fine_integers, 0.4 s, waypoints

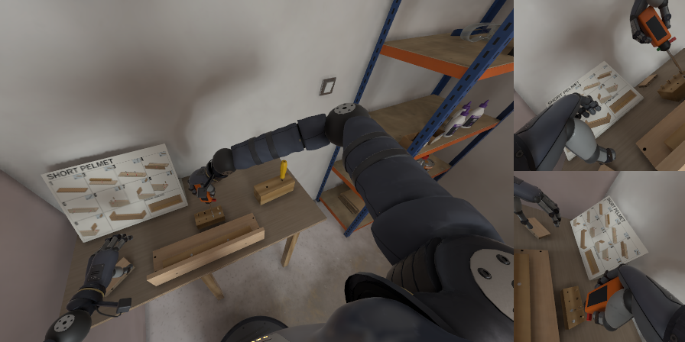R 570 -23 1057, 3 0 -100, 71 70 2, 36, tips 4 21 123, 21 69 125, 5 74 126, -12 76 122, -27 69 109. L 508 260 970, 57 -19 -80, -78 19 -60, 76, tips 15 -1 124, 21 -92 125, 4 -92 125, -13 -93 121, -27 -92 108. Base. Camera 124 -33 1602, 63 -28 -72, -41 -91 0
56970,-2277,105723,11967,28718,217,3556,392,2076,12300,2106,6904,12502,485,7361,12560,-1224,7623,12160,-2708,6909,10926,50815,26042,97043,-16353,21254,-7391,7598,1495,-96,12407,2113,-9205,12520,445,-9183,12486,-1289,-9273,12113,-2706,-9227,10807,0,0,0

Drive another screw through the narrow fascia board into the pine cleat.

56837,-2217,104778,11783,28645,296,2039,733,5270,11311,2028,5416,12093,472,6257,12250,-1157,7127,12067,-2709,6893,10925,50781,25999,97098,-16353,21242,-7395,7595,1502,-104,12409,2117,-9221,12519,449,-9199,12487,-1285,-9276,12109,-2736,-9434,10797,-1,0,-1
